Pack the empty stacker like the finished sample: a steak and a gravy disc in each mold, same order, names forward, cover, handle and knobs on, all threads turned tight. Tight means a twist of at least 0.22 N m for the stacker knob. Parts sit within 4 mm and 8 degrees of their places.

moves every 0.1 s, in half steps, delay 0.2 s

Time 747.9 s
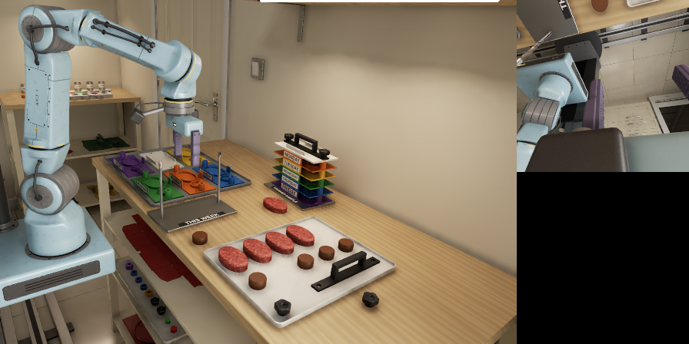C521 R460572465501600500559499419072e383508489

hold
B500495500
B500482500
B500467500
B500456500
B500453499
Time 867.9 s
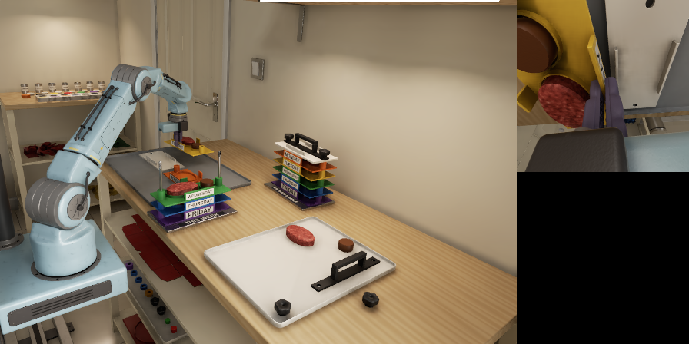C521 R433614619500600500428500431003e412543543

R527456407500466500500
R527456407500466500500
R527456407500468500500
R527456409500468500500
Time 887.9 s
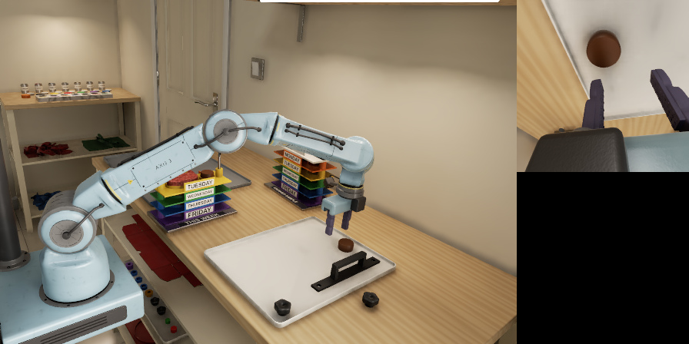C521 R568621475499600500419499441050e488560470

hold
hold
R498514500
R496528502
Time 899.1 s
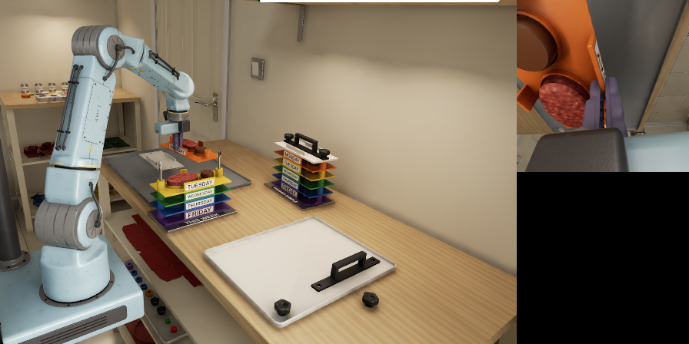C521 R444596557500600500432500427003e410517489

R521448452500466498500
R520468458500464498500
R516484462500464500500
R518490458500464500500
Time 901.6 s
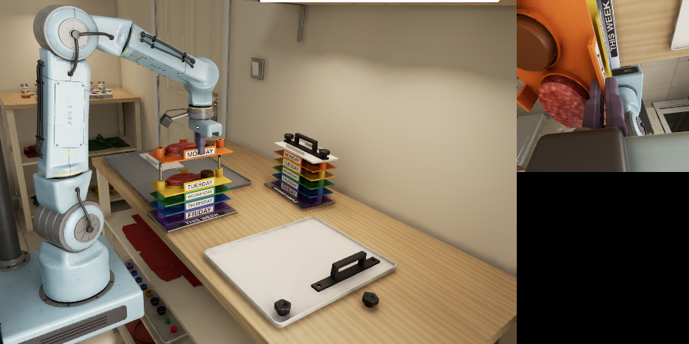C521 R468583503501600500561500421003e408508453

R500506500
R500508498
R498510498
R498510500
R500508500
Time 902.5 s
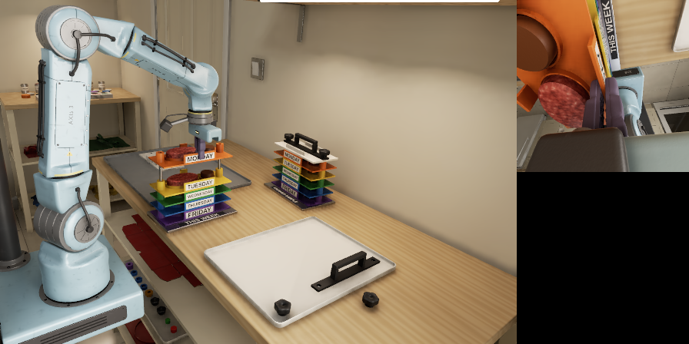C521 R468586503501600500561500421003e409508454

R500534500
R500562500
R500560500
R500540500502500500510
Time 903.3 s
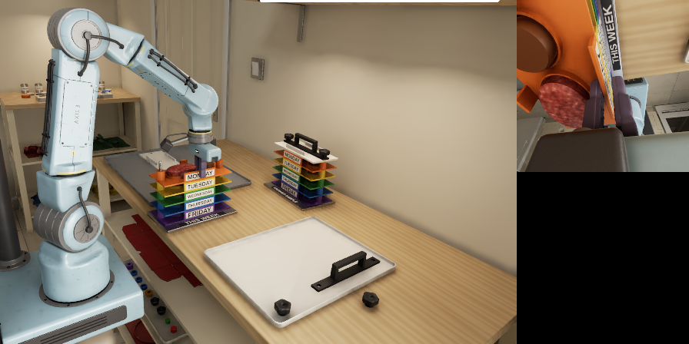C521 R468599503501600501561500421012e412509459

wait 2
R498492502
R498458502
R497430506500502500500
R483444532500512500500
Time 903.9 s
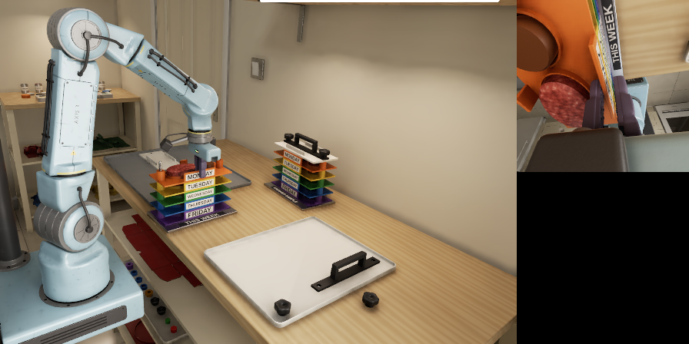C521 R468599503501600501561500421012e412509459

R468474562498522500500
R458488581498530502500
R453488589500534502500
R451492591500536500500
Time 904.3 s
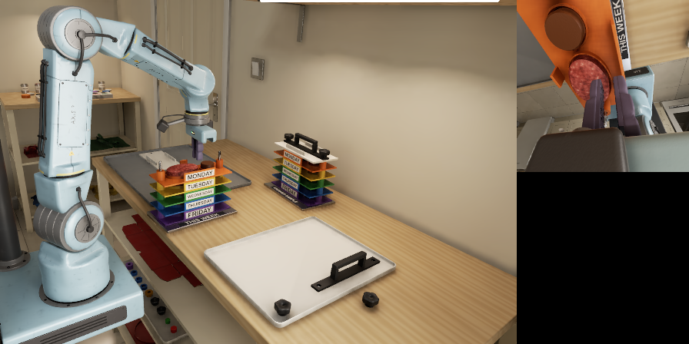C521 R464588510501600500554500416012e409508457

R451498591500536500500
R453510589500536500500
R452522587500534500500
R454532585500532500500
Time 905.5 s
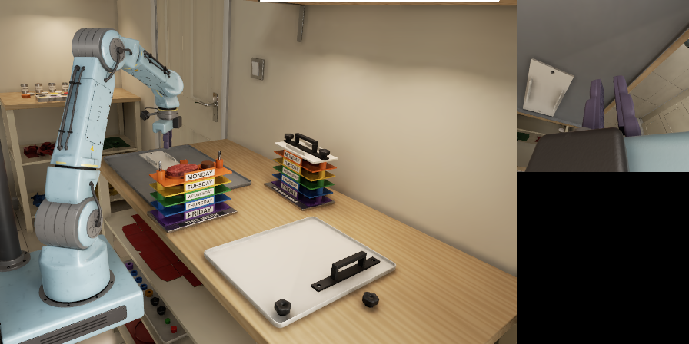C521 R433600567500600500479500402012e409520495

R454538587502534500500
R454538585500534500500
R456540585500534500500
R456538585502532500500
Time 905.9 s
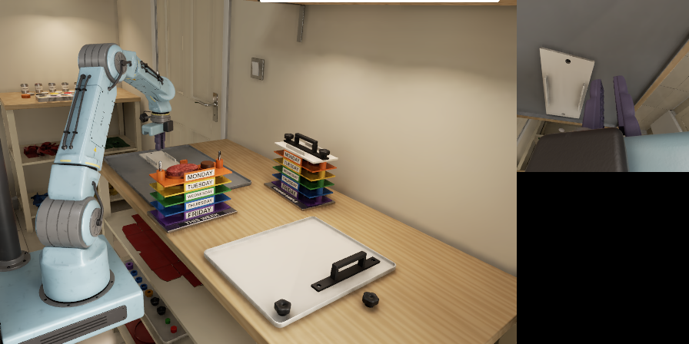C521 R422608585500600500455500410012e404530511

R454536585502532500500
R456538587500534500500
R458536583500532500500
R465532570502526500500
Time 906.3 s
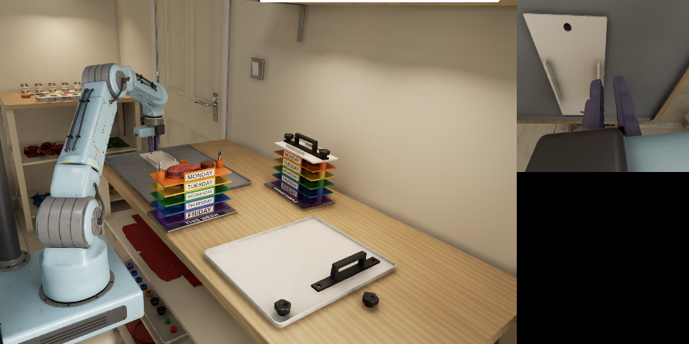C521 R412616604500600500434500425012e398545527

R473524555502520500500
R487512529502512500500
hold
hold
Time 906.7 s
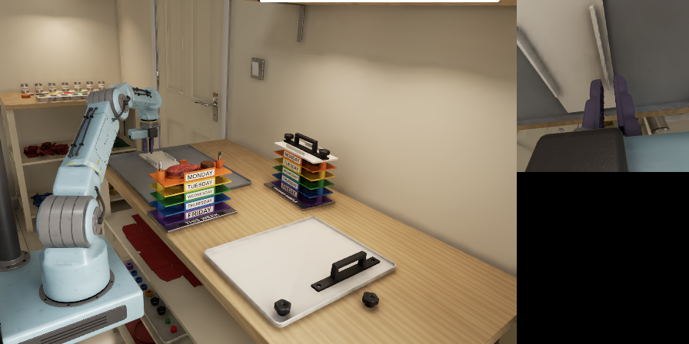C521 R404623619500600500421500439012e395564539

hold
hold
R500498500
R507500491
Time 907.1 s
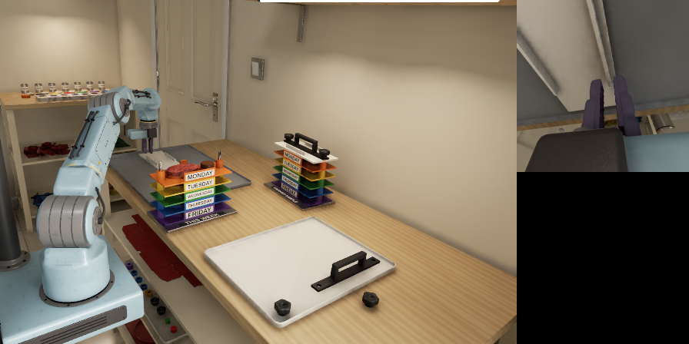C521 R403624620500600500419500441012e395566539

R520506476
R523512470
R516522476
R507526485
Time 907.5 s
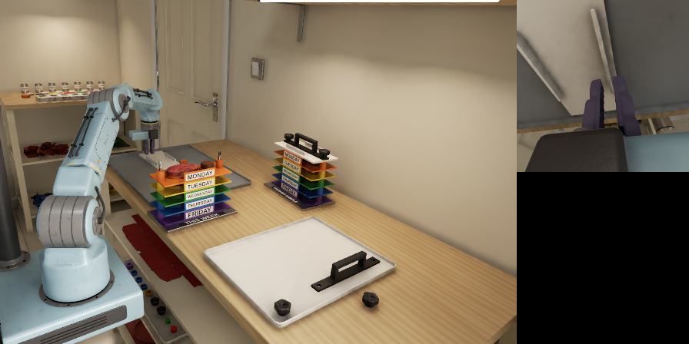C521 R406624617500600500419500441012e395562538

R499524492
R496518496
hold
hold
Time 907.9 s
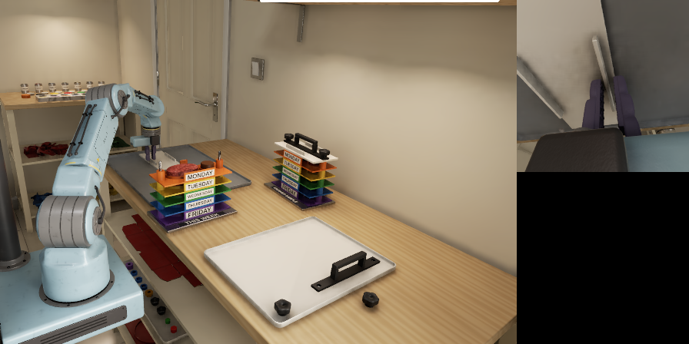C521 R407629614500600501419500441012e395559536

R500498500500500500488
hold
hold
hold
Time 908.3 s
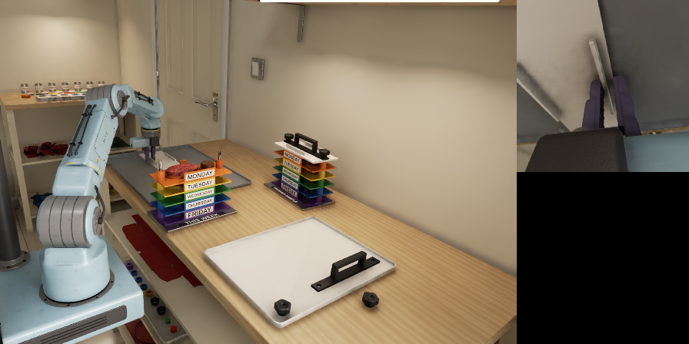C521 R407630614500600500419500441009e395559536

hold
hold
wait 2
R502480500
R502462500
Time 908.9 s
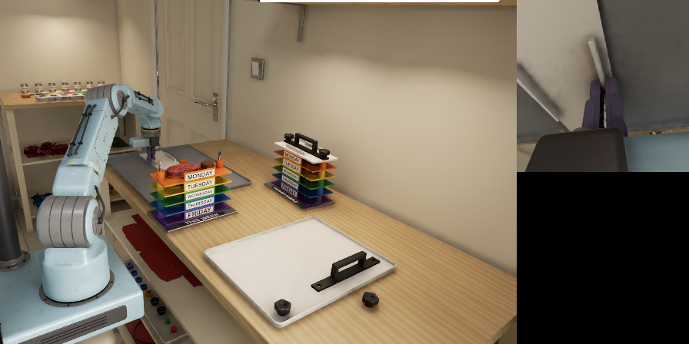C521 R407630614500600500419500441003e395559536

R500454500
R500460500
R500476500
hold
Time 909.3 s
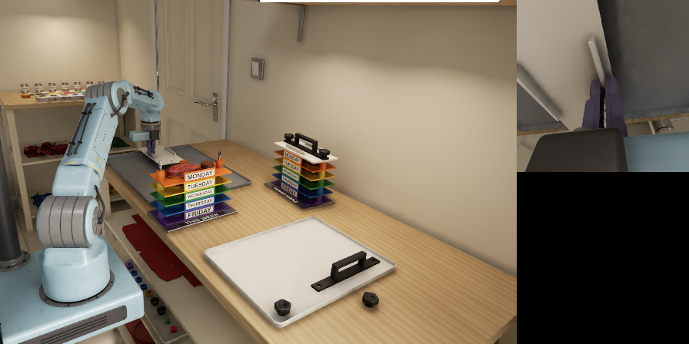C521 R407623614500600500419500441003e395557535

hold
hold
R515482470500488500500
R532466438500476500500
R544452419500468500500
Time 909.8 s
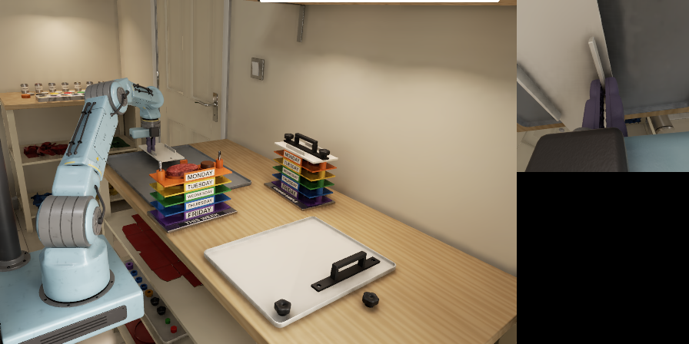C521 R407621614500600500419500441003e395557534

R544454415500464500500
R544454413500464500500
R547450409500464500500
R548452413498462500500
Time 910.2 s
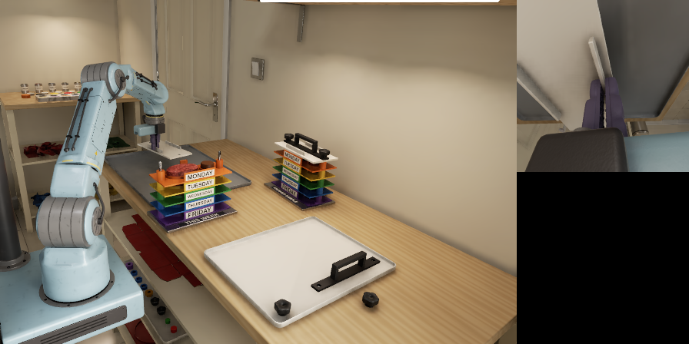C521 R415612599500600501434500425003e399540522

R548452413498462500500
R547452411500464500500
R546452413500464500500
R547450411500462500500
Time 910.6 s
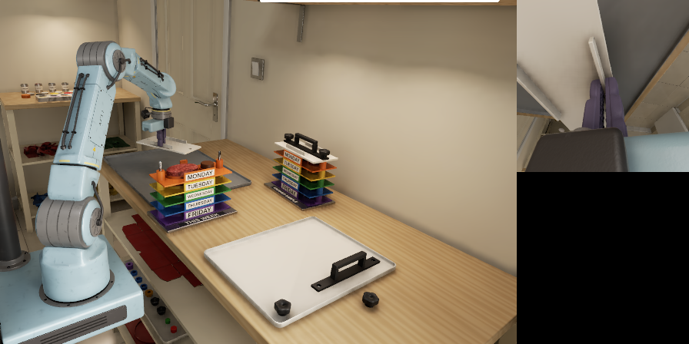C521 R426602580500600500458500409003e405526505

R548452413500464500500
R548454413500464500500
R548454413498464498500
R548456413498464500500
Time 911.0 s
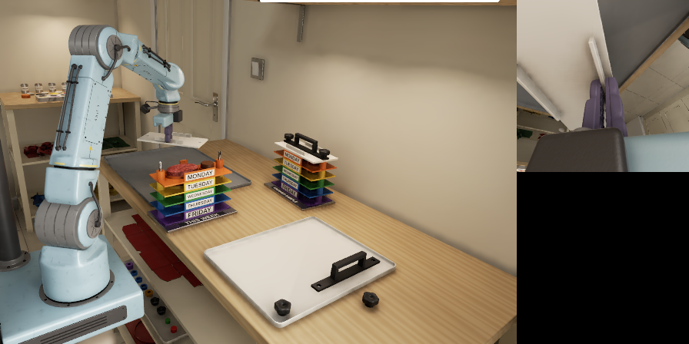C521 R436592560499600501484501401003e409516488

R550458413500462500500
R551462410500462500500
R549466409500464500500
R548476413500464500500
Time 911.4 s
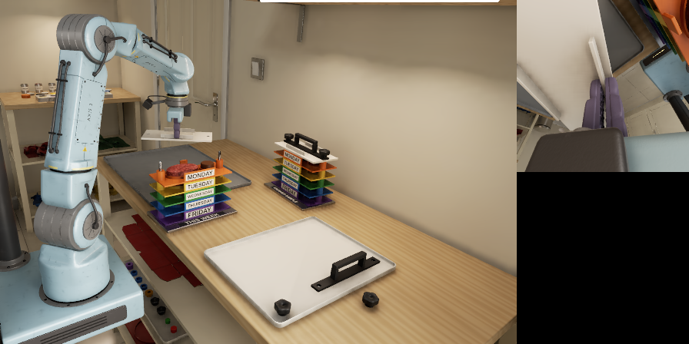C521 R447583542500600500512500401003e410511472

R547486411500462500500
R549500409500462500500
R548516413500464498500
R539526428500470498500
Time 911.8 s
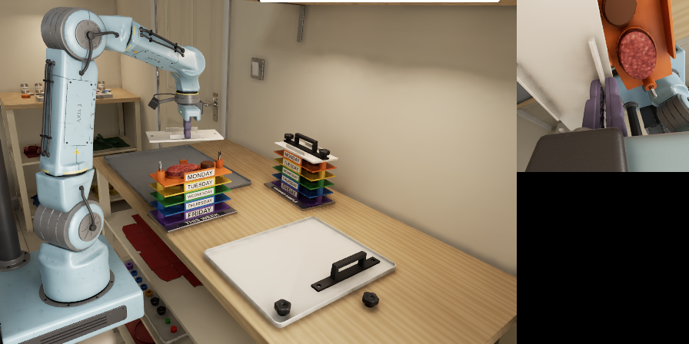C521 R457578522500600500539500408003e409508459

R529528445500476500500
R517518470500488500500
hold
hold
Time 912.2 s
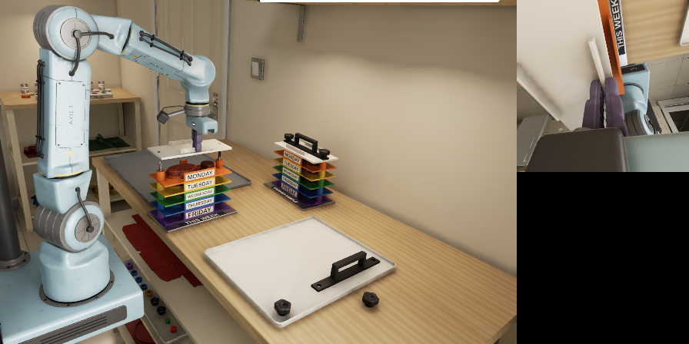C521 R466583506500600500560500420003e408508454

hold
hold
R498502498
R498508496
R498510496502498500500
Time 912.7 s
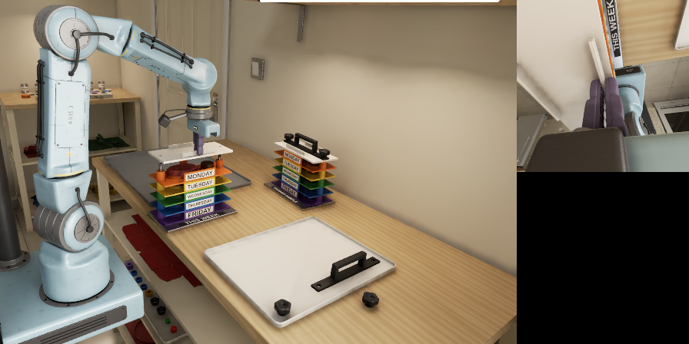C521 R467584505501600500561500420003e409508454

R498510500
R500508500500500500500
R500508500
R500506500
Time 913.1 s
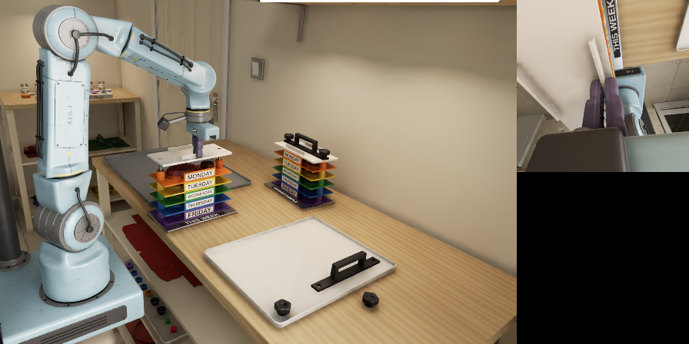C521 R466585504501600501561500421003e408508453

R500506500
hold
hold
R500498500
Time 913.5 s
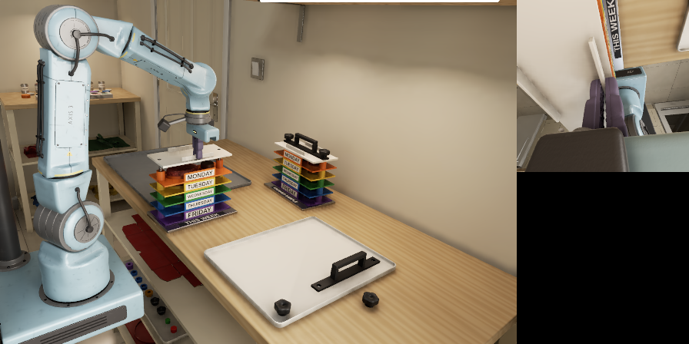C521 R466586504500600501561500421003e409508454

R500494500
R500494500
hold
hold
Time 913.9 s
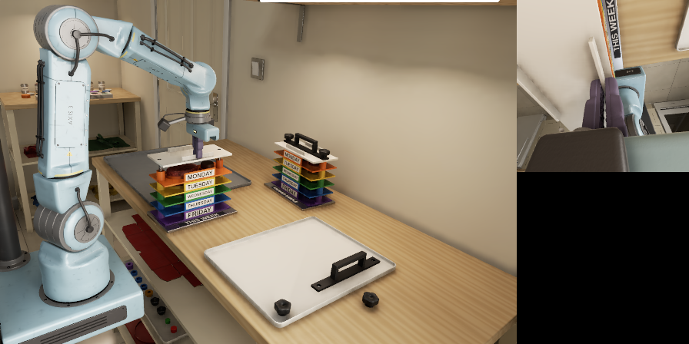C521 R466586504501600500561500421003e408508454

hold
R498498498
R496498498
R496502498
R498506498
R500508500
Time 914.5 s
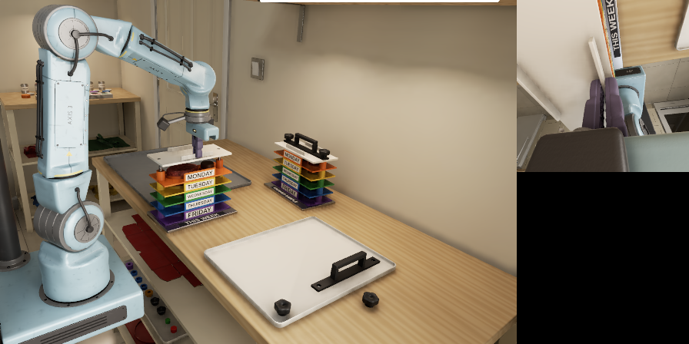C521 R466585504501600500561500421003e408508453

R500508500
R500508500
R500500500500500500500
hold
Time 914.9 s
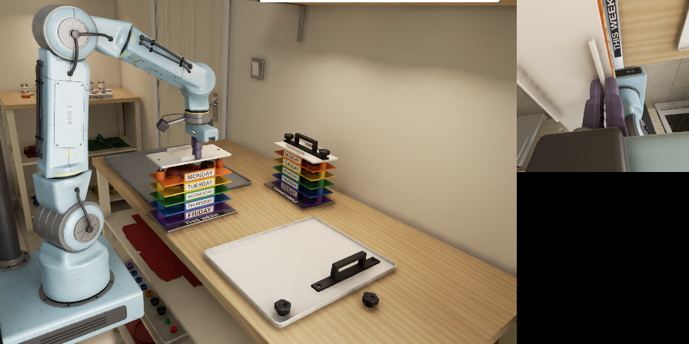C521 R466586504500600501561500421003e408508453

hold
hold
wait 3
R502500504498500500500
R507498505
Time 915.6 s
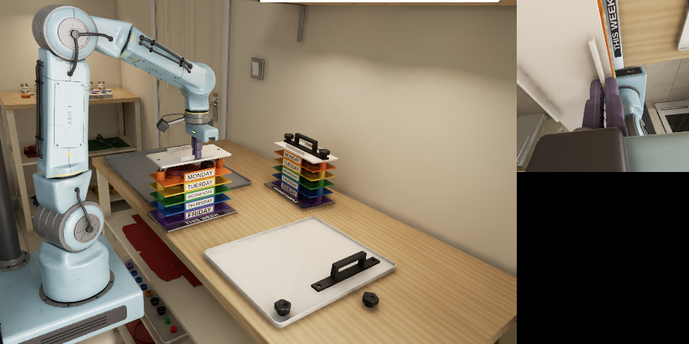C521 R466586504500600501561501421003e408508453

R509498507
R506502503
R502504502
R500508502
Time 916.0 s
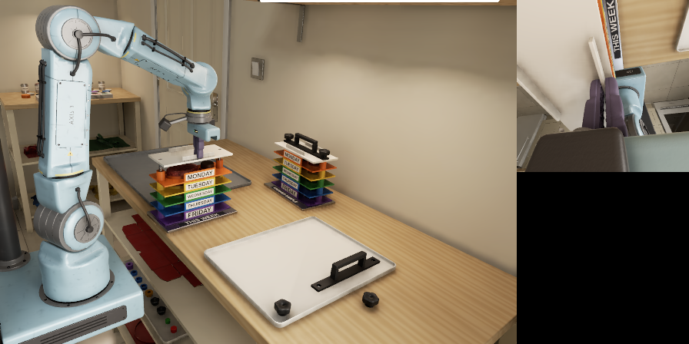C521 R467586505500600500561500421003e409508454

R500510502
hold
hold
R500514500
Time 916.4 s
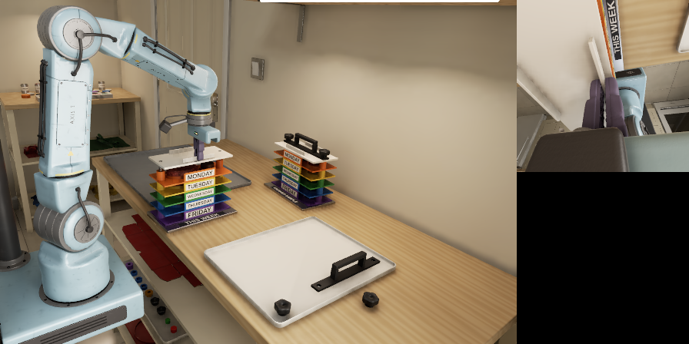C521 R467588505500600500561500421003e409508455

R500526500
R500524500
R500516500500500498510
R500510500498500498506
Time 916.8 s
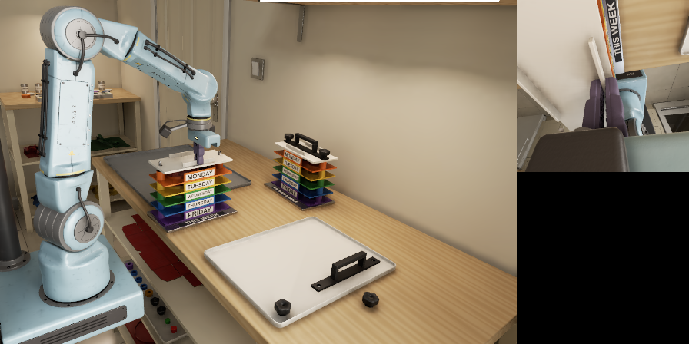C521 R467591505500600500561500421003e410508456

hold
R500500500
hold
hold
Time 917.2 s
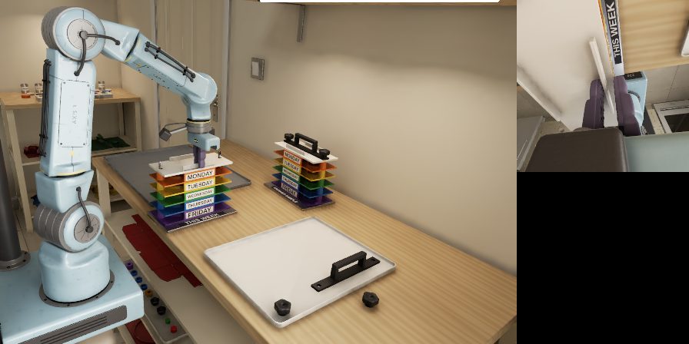C521 R467593505501600499561499421012e410508457

hold
R498498502
R498492504
R498468502
R504446498
R526454477
R552478457500502502513
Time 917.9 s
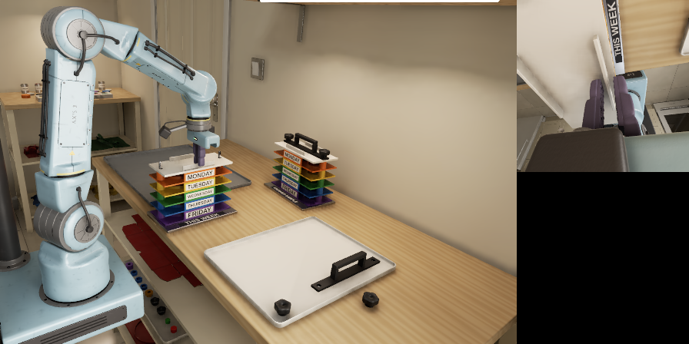C521 R467590505501600499561499421012e410508456

R570500441
R576514436
R576524434
R576532434
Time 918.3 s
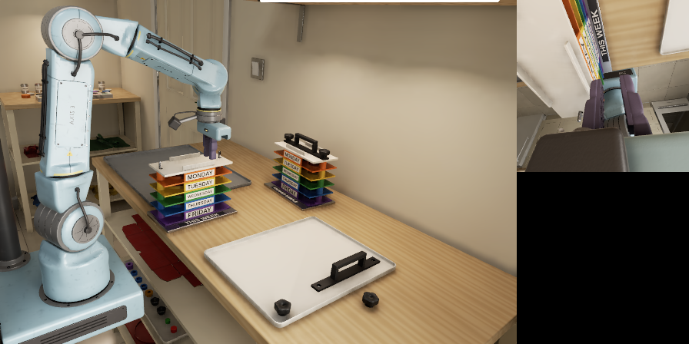C521 R476584497500600499560499420024e411508456

R574534434500502500500
R576536434
R576534436
R574534436
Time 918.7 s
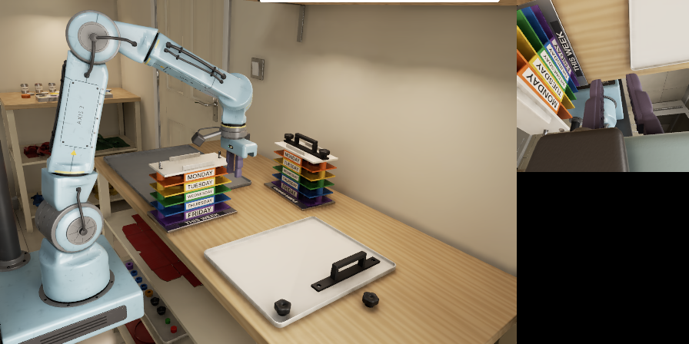C521 R493590483500600499560500420025e421510461

R576534434500502498500
R576534434
R576536434
R574536436e577536504
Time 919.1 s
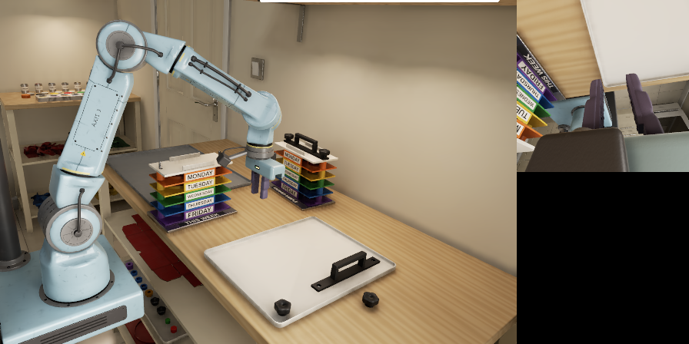C521 R509597469500600499559499420025e435515465

R576534436500502500500e578540498
R576534436e579544490
R576536434e576548480
R572534436e572550477
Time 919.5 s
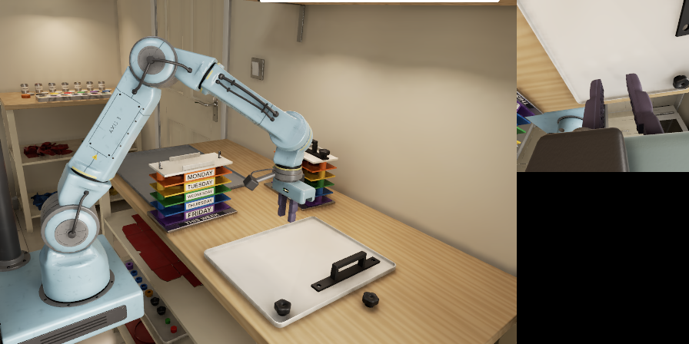C521 R526605456500600499559499419025e452522466

R561530448502502498500
R546522461
R524510478
R509504493
